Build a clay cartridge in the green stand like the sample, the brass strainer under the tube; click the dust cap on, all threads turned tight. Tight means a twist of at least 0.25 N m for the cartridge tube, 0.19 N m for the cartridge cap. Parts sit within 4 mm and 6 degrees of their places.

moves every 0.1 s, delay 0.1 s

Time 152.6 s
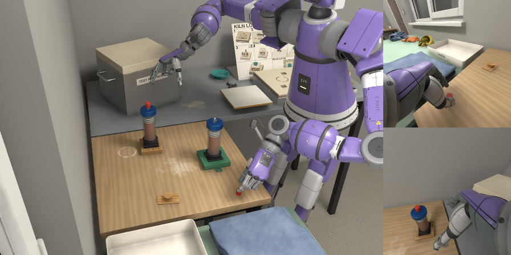C533 R473651561487586452404500527096t515491624i524603625m507602625r490540566e530597647 L537698468454588510522500598019t515477625i515429626m506457574r490460566e626649446

L500514500
L500517500
L500515500
L500509500
L500503500
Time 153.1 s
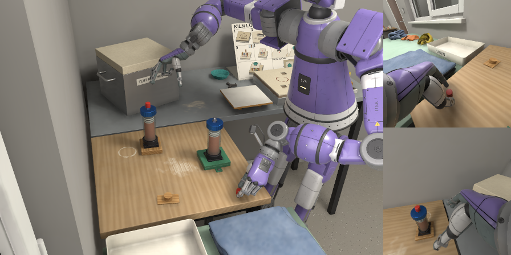C533 R473651561487586452404500527096t515491624i524603625m507602625r490540566e530597647 L537704468454588510522500598019t515477625i515429626m506457574r490460566e627651447

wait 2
L500500500500500499500t500494500i500507500
hold
Lt500494500i501507500
Lt500495500i501507500
Lt500496500i501507500
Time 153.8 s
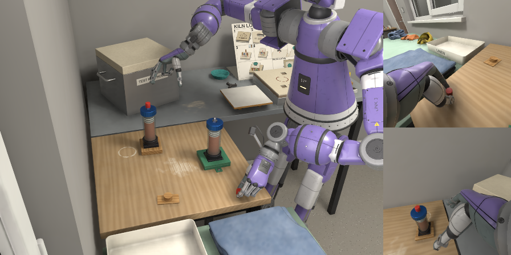C533 R473651561487586452404500527096t515491624i524603625m507602625r490540566e530597647 L537704468455589510522500598009t515470625i516437626m506457574r490460566e627651448

Lt499495500i500507500
Lt500496499i500505498
Lt500491497i501509496m500500498r500500498
Lt501487496i502512495m500500497r500500497
Lm500500497r500500497
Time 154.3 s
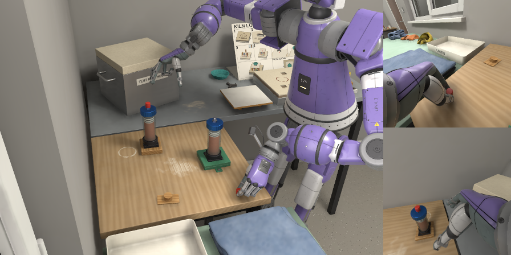C533 R473651561487586452404500527096t515491624i524603625m507602625r490540566e530597647 L537704468455589510522500598006t515469625i516441626m506457573r490460565e627651447

L500494500t501490497i502509497m500500497r500500497
L500483501t501493498i501506498m500500497r500500497
L498470504500502500500t501495498i501505498m500500497r500500497e496490492
L496461509500505500500m500500497r500499498e493487490
L493457515500510500500e490486490
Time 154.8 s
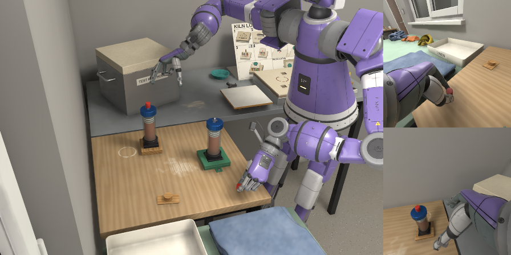C533 R473650561487586451404500527096t515491624i524603625m507602625r490540566e530597647 L536696469455588511523500597006t515469624i516441625m506456568r490460560e625648445

R500501500 L490458521500513500500t500494499i500505499e486488492
L487460527501516500500e482489494
L486462531501518500500e479489495
L486467531500518500500e478489497
L486469531500518500500
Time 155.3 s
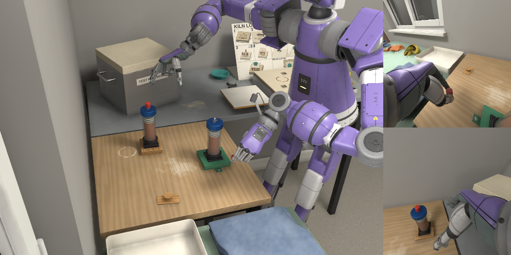C533 R473651561487586452404500527096t515491624i524603625m507602625r490540566e530597647 L531675482459588522548500588006t515469624i515440626m506456567r490459559e616642442

L485469532500519500500
L485471532501519500500
L485472532501519500500
L485473532500519500500e473485502
L485476532500519500500e473484503
